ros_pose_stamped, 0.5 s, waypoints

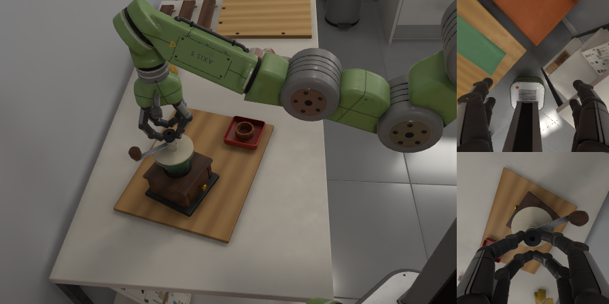R 416 -607 205, 0 0 -100, 87 -49 0, 21, tips 19 -18 146, 18 19 145, -18 5 145, -18 -5 145. L 512 -57 147, 0 0 -100, 0 -100 0, 126, tips 18 74 147, 18 -74 147, -18 -74 147, -18 74 147. Base. Camera 644 -6 832, -35 -56 -76, -80 59 -7
right_pose: {position: {x: 0.4161, y: -0.6068, z: 0.2048}, orientation: {x: -0.863, y: -0.504, z: 0.002, w: 0.000}}
right_gripper: {position: 0.0209}
right_thumb: {thumb_x: 0.0191, thumb_y: -0.0184, thumb_z: 0.1461}
right_index: {index_x: 0.0184, index_y: 0.0186, index_z: 0.1455}
right_middle: {middle_x: -0.0184, middle_y: 0.0049, middle_z: 0.1450}
right_ring: {ring_x: -0.0184, ring_y: -0.0049, ring_z: 0.1450}
left_pose: {position: {x: 0.5123, y: -0.0565, z: 0.1466}, orientation: {x: 1.000, y: 0.001, z: 0.000, w: 0.000}}
left_gripper: {position: 0.1261}
left_thumb: {thumb_x: 0.0184, thumb_y: 0.0740, thumb_z: 0.1466}
left_index: {index_x: 0.0184, index_y: -0.0741, index_z: 0.1465}
left_middle: {middle_x: -0.0184, middle_y: -0.0741, middle_z: 0.1465}
left_ring: {ring_x: -0.0184, ring_y: 0.0741, ring_z: 0.1465}
base: {forward: 0.0000, left: 0.0000, turn_left: 0.000}

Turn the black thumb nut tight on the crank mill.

right_pose: {position: {x: 0.4073, y: -0.5952, z: 0.2053}, orientation: {x: -1.000, y: -0.031, z: 0.003, w: 0.000}}
right_gripper: {position: 0.0062}
right_thumb: {thumb_x: 0.0188, thumb_y: -0.0011, thumb_z: 0.1390}
right_index: {index_x: 0.0189, index_y: -0.0031, index_z: 0.1360}
right_middle: {middle_x: -0.0184, middle_y: -0.0165, middle_z: 0.1330}
right_ring: {ring_x: -0.0184, ring_y: 0.0161, ring_z: 0.1330}
left_pose: {position: {x: 0.5122, y: -0.0570, z: 0.1465}, orientation: {x: 1.000, y: 0.001, z: 0.000, w: 0.001}}
base: {forward: -0.0003, left: 0.0003, turn_left: -0.001}
